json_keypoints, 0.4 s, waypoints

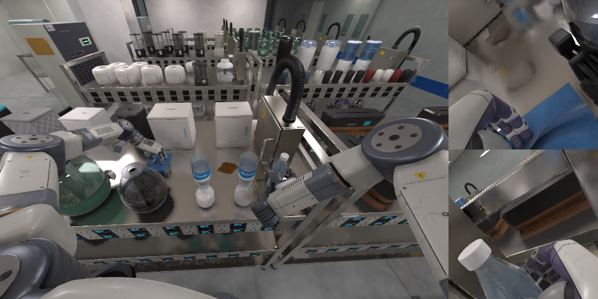R 576 -77 104, 91 28 -31, 29 -96 0, 49, tips 16 14 125, 21 78 125, 4 78 125, -13 75 121, -27 74 109. L 533 506 16, 0 -1 -100, -30 95 -1, 13, tips 14 -32 125, 21 -62 126, 4 -59 125, -12 -54 122, -28 -50 109. Head 17 42. Camera 129 23 586, 71 22 -67, 30 -96 0
{"right": {"points": [466.5, -110.4, 141.8, 565.5, -44.1, 104.5, 585.6, -109.9, 104.4], "thumb": [15.6, 14.0, 124.7], "index": [21.3, 77.6, 125.4], "middle": [3.9, 78.0, 125.5], "ring": [-12.7, 75.1, 121.3], "little": [-27.2, 73.6, 109.3]}, "left": {"points": [532.4, 506.3, 135.9, 527.6, 521.6, 15.8, 537.8, 489.7, 16.0], "thumb": [14.5, -32.1, 125.2], "index": [20.6, -62.4, 126.1], "middle": [4.5, -58.6, 125.5], "ring": [-12.3, -54.3, 121.8], "little": [-28.1, -49.7, 109.3]}, "head": [0.301, 0.740]}

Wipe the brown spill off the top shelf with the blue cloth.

{"right": {"points": [467.0, -109.4, 141.7, 568.2, -50.3, 104.4, 583.9, -101.8, 104.3], "thumb": [16.4, 30.8, 122.6], "index": [21.0, 69.6, 124.5], "middle": [4.1, 71.8, 124.5], "ring": [-12.6, 73.2, 121.2], "little": [-27.2, 73.4, 109.3]}, "left": {"points": [531.9, 507.7, 131.3, 528.6, 517.1, 11.3, 534.7, 498.1, 11.3], "thumb": [15.0, -40.2, 124.2], "index": [20.7, -53.1, 125.8], "middle": [4.5, -50.8, 125.5], "ring": [-12.3, -47.8, 121.8], "little": [-27.9, -49.3, 109.3]}}
